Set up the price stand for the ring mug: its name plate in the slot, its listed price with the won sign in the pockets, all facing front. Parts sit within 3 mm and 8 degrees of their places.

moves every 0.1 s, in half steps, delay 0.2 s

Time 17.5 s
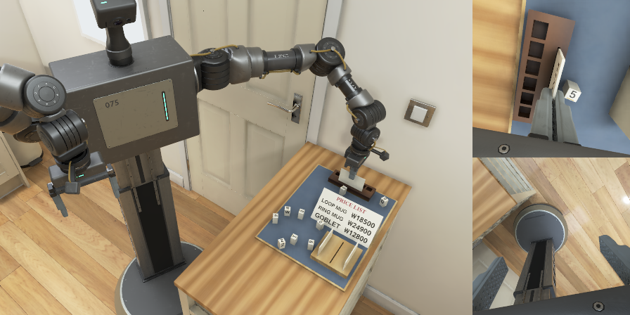C542 R415675402500600500412500453110e359572399 L610761507500600500438500422002e574655541

L500510500
hold
hold
hold
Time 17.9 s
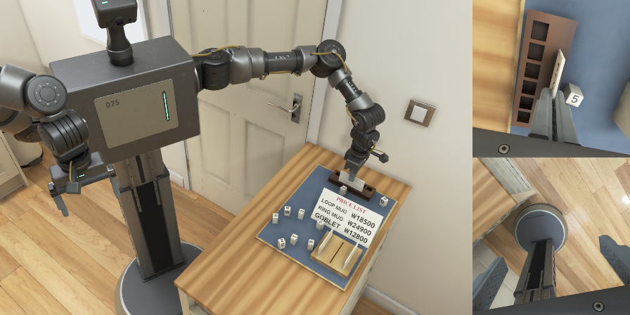C542 R415675402500600500412500453110e359572399 L610764507500600500438500422002e575656540

hold
L500500500500500500514
hold
hold
hold
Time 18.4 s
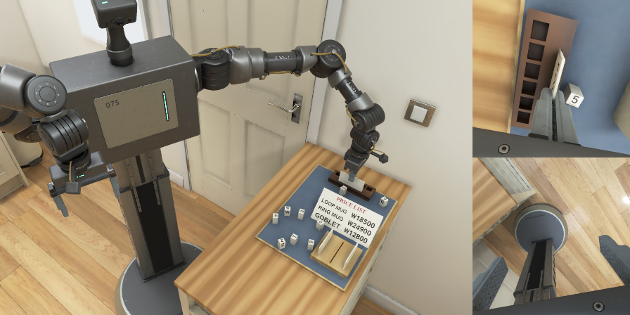C542 R415675402500600500412500453110e359572399 L610764507500600500438500422006e575656540

L500496500
L500490500
L498472500
L498450500
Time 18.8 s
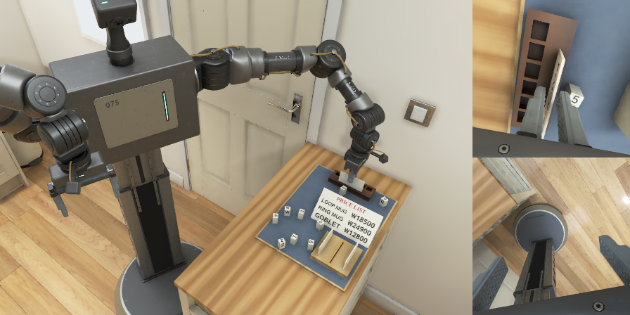C542 R415675402500600500412500453110e359572399 L610764507500600500438500422016e575656540

L492438497500498500500
L479444490500494500500
L460462480500490500516
L440482471500484500500
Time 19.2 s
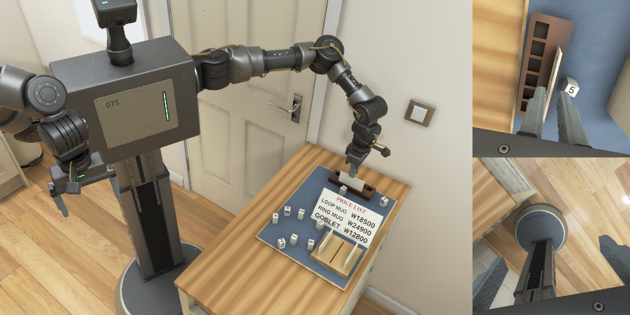C542 R415675402500600500412500453110e359572399 L609755507500600500438500422016e573653545

L425496463500480500500
L417500460500478502500
L413500460500478502500
L411500458500478500500
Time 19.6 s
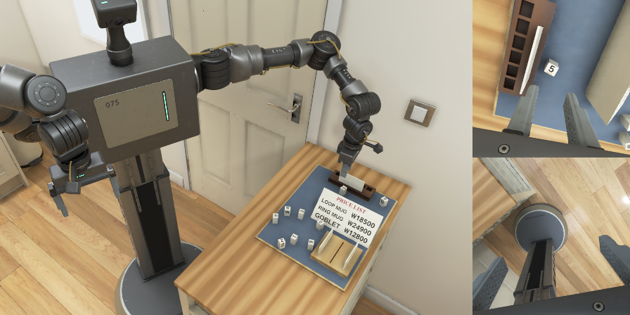C542 R415675403500600500412500453110e359572399 L598750502501600500446500416032e572652549

L411502458500478500500
L413506458500478502500
L415514458500476502500e516500455
L413528458500476502500e518504439
